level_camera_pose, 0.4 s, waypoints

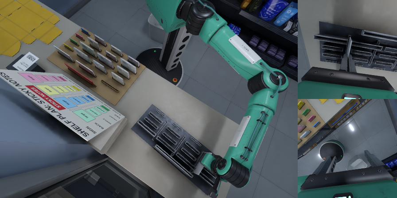R -343 455 998, 0 100 0, -51 0 86, 110. L 313 695 -79, 0 100 0, -77 0 64, 3. Base. Camera 795, 7 94 32, 100 -8 0
R414614500500600500449500586110 L578674230500600500423500564003 B500500500

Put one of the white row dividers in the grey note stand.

R414614500500600500449501586110 L578677230500600500423500564000
